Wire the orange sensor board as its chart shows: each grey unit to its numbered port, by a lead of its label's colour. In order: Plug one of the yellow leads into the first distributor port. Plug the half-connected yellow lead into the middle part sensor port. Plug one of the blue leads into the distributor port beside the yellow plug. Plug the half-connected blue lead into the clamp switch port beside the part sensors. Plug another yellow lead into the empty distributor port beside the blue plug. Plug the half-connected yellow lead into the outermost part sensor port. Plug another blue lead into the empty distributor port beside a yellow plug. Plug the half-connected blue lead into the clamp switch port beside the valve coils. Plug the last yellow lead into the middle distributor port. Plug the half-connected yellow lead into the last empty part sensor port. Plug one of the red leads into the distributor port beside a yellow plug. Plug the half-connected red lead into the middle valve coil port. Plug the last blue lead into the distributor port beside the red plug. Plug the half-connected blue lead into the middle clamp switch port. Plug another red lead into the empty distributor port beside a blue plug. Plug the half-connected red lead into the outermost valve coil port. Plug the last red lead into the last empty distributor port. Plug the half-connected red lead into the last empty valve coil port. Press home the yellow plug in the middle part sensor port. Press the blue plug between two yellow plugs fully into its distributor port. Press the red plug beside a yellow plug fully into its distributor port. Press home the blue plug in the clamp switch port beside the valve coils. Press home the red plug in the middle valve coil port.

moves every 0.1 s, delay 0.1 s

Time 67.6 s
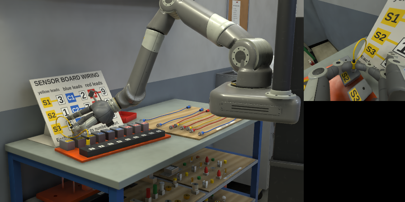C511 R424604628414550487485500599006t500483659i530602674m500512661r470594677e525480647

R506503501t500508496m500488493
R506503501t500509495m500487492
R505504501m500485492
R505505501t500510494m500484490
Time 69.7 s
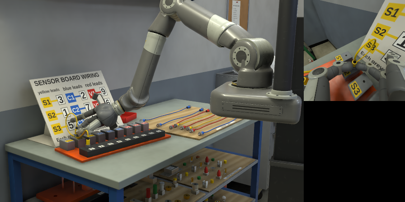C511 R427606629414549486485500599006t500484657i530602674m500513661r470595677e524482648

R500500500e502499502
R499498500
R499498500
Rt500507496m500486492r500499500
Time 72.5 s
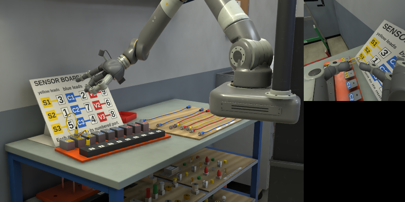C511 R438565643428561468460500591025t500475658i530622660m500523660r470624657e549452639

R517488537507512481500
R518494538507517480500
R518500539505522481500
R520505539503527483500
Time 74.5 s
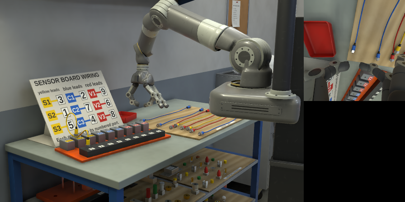C511 R491600722496599487586497449025t500475658i530622660m500523660r470624657e515489642

R505506507499508502500
R503503503500504501500
R502502502500503501500
hold
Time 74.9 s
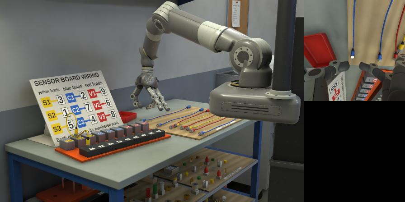C511 R493603725491598485579497439025t500475658i530622660m500523660r470624657e517493648

hold
hold
R500507500499500501500
R500515501497501502500
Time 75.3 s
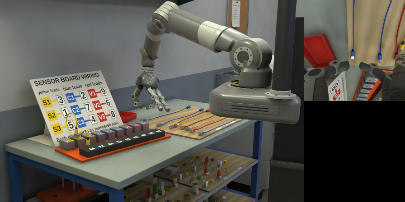C511 R493603725491598485578498438025t500475658i530622660m500523660r470624657e518493648

R501522501496502503500
R501524501496502504500
R501523500497501503500
R501520500
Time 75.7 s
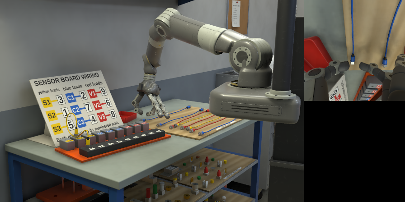C511 R493613726486597479577497436025t500475658i530622660m500523660r470624657e520499653

R500516500499500501500
R500513499
R500509500
R500506500
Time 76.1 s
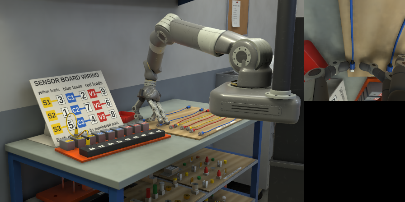C511 R493620725485596478577497436025t500475658i530622659m500523660r470624657e521505656

R500504500501500500500i500505496
Ri500505495
Ri500503497m500499500
Rt500499501i500499500
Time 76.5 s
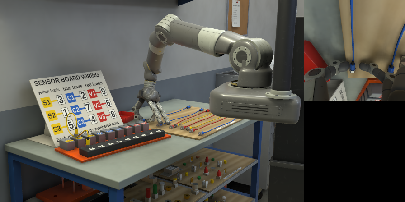C511 R493620725486597479577497436024t500476657i530626655m500523660r470624657e520505656

Ri500498502
Rt500504501m500495500
hold
Rm500496501
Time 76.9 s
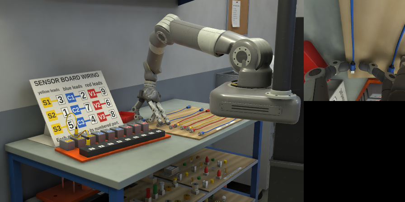C511 R493620726485597479577498436022t500476657i530626656m500521660r470624657e520505656

Rt500503501m500496501
Rm500495501
Rt500503501m500495500
Rt500503500m500495500
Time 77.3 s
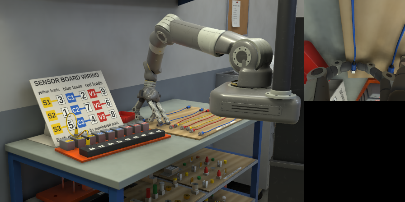C511 R493620726485597479577498436011t500480657i530625656m500515660r470625657e520505656

Rt500499500i500499501m500499499
Rt500502498i500495504m500493496r500496503
Rt500506497i500493506m500488493r500494505
Rt500508496i500493506m500486492r500492506
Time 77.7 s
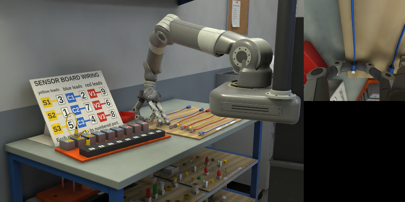C511 R493620726486597479577497436009t500481656i530625657m500513659r470623658e520505656

R500499500i500493506m500488494r500492506
R500495500t500509497i500493506m500487494r500492506
R500489500t500509496i500492506r500492505
R500485500t500509496i500492506r500492505
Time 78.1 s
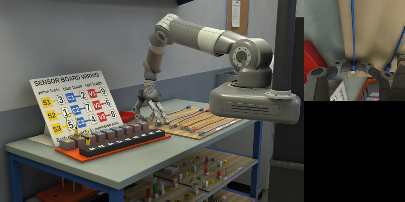C511 R493619725486597478577497436007t500482657i530619662m500512659r470614665e520505656

R500481500t500506498i500492506m500491496r500492505
R500481500t500504498i500492505m500494497r500494504
R500485499t500504498i500492505r500494504
R500490500i500492505r500494504
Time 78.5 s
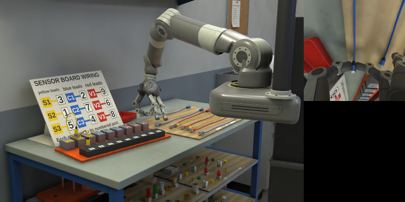C511 R493611725485597479577498436007t500482658i530609669m500512660r470605670e521499654

R500496500i500492505r500494504
Ri500492505r500493504
R500500500
hold
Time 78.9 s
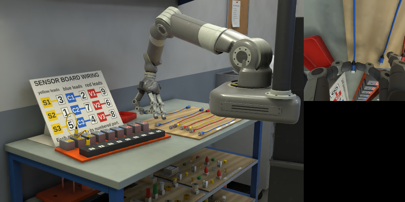C511 R493609725485597479577498436008t500482658i530600675m500512660r470597675e521498654

hold
R499494496499494500500
R497488491499487501500
R495480485499478501500i500501499r500499500
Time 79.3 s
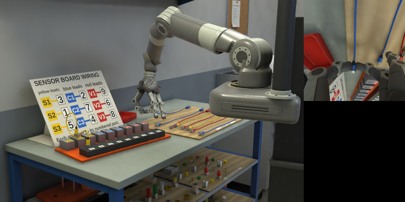C511 R493608724486596477581497441008t500482658i530598676m500512660r470596676e521498654

R494473479499470501500t500506497m500491495
R492466474498463501500i500500499m500490495
R491462471497458500500t500507496i500498501m500488494
R491460469497456500500t500508496i500497501m500487493
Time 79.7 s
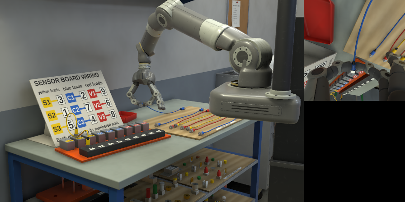C511 R491595714497596472599499486007t500482658i530598675m500512660r470595676e521489650

R491460469497456499500t500509495i500497501m500486492
R491460469497455498500
R490460469497455498500t500510495m500485492
R490460468497455498500
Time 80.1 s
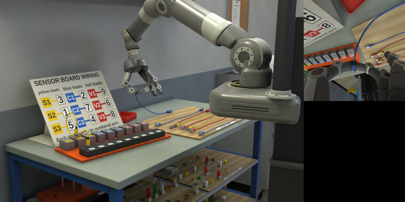C511 R487578701517595474586499551006t500482657i530595676m500512660r470595676e520478640

R491459468497456497500
R491460469497456496500
R489461471498455496500
R489463476499456496500
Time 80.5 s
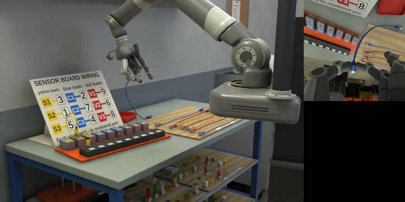C511 R483560688534593488535499594006t500482658i530594676m500512660r470595676e521466627

R489464481499456496500
R488466488499456496500
R486468495501456495500
R485471501502456495500
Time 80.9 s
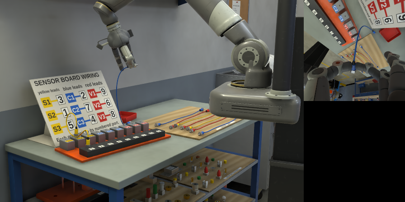C511 R478545682538592513468499595006t500482658i530594676m500512660r470595676e525455614

R484473507502456496500
R484475514503457496500
R483477520504457497500
R483479524505457498500
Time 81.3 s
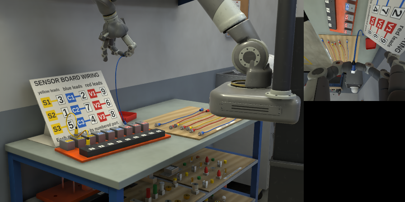C511 R471533687526589539416500554006t500482658i530595676m500512660r470595676e532448608

R482479527506456499500
R482479529506456500500
R482480529505457501500
R484482525504461502500
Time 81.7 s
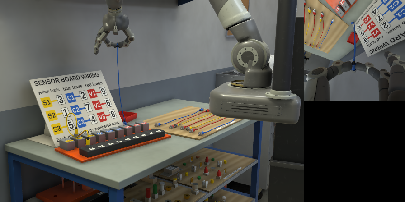C511 R462524699496584553400501490006t500482658i530595676m500512660r470595676e543441609

R486484521503466503500
R486486517502468503500
R485488512501469502500
R485490508500471501500
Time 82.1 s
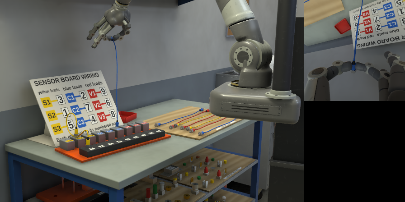C511 R454517707467582547419501442006t500482658i530595676m500512660r470595676e552439615

R484493499498473500500
R484497486496476498500
R485503476497478498500
R488510472498479500500
